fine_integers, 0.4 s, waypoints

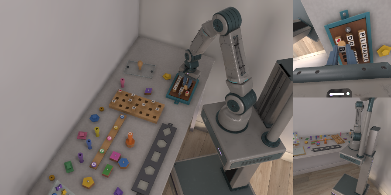R 185 -319 105, 0 0 -100, 68 -74 0, 18. Base. Camera 771 822 1413, -19 -63 -75, -97 24 5
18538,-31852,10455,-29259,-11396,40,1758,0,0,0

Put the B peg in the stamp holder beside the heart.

16274,-32876,8092,-28111,-13954,12,0,8,-2,1
